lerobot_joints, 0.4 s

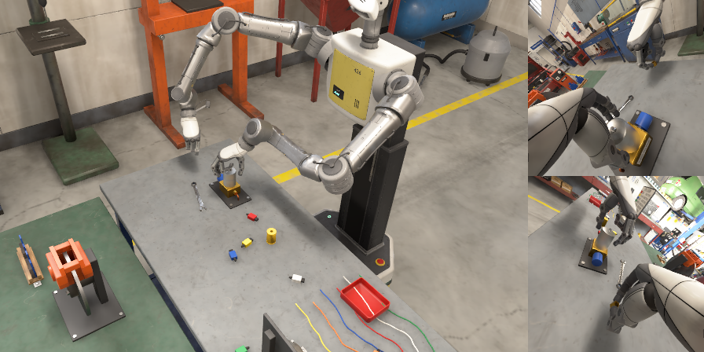R joints 100 52 -146 79 -155 -33 -111, 632 -327 78, 0 0 -100, 40 91 0, 0, tips 18 40 122, 19 62 123, 7 49 68, -12 47 60. L joints 61 22 -75 103 30 -72 65, 603 -107 106, 0 0 -100, -87 50 0, 65, tips 12 -10 134, 26 -91 135, 6 -91 135, -11 -43 72. Torso joints 783. Base. Camera 1363 1169 1299, -46 -63 -63, -82 57 3
{"right_j1.pos": 100.4, "right_j2.pos": 51.9, "right_j3.pos": -146.1, "right_j4.pos": 78.7, "right_j5.pos": -155.3, "right_j6.pos": -33.3, "right_j7.pos": -110.7, "right_grip.pos": 0, "right_thumb_x.pos": 17.9, "right_thumb_y.pos": 39.7, "right_thumb_z.pos": 121.7, "right_index_x.pos": 18.8, "right_index_y.pos": 62.3, "right_index_z.pos": 123.4, "right_middle_x.pos": 7.1, "right_middle_y.pos": 48.8, "right_middle_z.pos": 67.6, "right_ring_x.pos": -11.6, "right_ring_y.pos": 47.0, "right_ring_z.pos": 60.2, "left_j1.pos": 61.1, "left_j2.pos": 22.4, "left_j3.pos": -74.8, "left_j4.pos": 103.1, "left_j5.pos": 30.2, "left_j6.pos": -72.2, "left_j7.pos": 65.4, "left_grip.pos": 63, "left_thumb_x.pos": 12.0, "left_thumb_y.pos": -10.2, "left_thumb_z.pos": 133.9, "left_index_x.pos": 25.6, "left_index_y.pos": -91.3, "left_index_z.pos": 135.2, "left_middle_x.pos": 6.3, "left_middle_y.pos": -91.5, "left_middle_z.pos": 135.2, "left_ring_x.pos": -10.6, "left_ring_y.pos": -43.4, "left_ring_z.pos": 71.7, "t1.pos": 782.6, "forward.pos": 0.0, "left.pos": 0.0, "turn_left.pos": 0.0}

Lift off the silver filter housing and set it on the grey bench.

{"right_j1.pos": 100.4, "right_j2.pos": 51.9, "right_j3.pos": -146.2, "right_j4.pos": 78.7, "right_j5.pos": -155.3, "right_j6.pos": -33.2, "right_j7.pos": -110.7, "right_grip.pos": 0, "right_thumb_x.pos": 21.9, "right_thumb_y.pos": 68.6, "right_thumb_z.pos": 105.8, "right_index_x.pos": 25.1, "right_index_y.pos": 36.3, "right_index_z.pos": 106.1, "right_middle_x.pos": 7.1, "right_middle_y.pos": 48.0, "right_middle_z.pos": 68.2, "right_ring_x.pos": -11.6, "right_ring_y.pos": 47.1, "right_ring_z.pos": 60.2, "left_j1.pos": 61.1, "left_j2.pos": 22.4, "left_j3.pos": -74.8, "left_j4.pos": 103.1, "left_j5.pos": 30.3, "left_j6.pos": -72.2, "left_j7.pos": 65.4, "left_grip.pos": 50, "left_thumb_x.pos": 13.4, "left_thumb_y.pos": -17.0, "left_thumb_z.pos": 133.9, "left_index_x.pos": 25.6, "left_index_y.pos": -83.3, "left_index_z.pos": 135.2, "left_middle_x.pos": 7.1, "left_middle_y.pos": -84.0, "left_middle_z.pos": 135.3, "left_ring_x.pos": -10.6, "left_ring_y.pos": -44.1, "left_ring_z.pos": 71.2, "t1.pos": 782.6, "forward.pos": 0.0, "left.pos": 0.0, "turn_left.pos": 0.0}
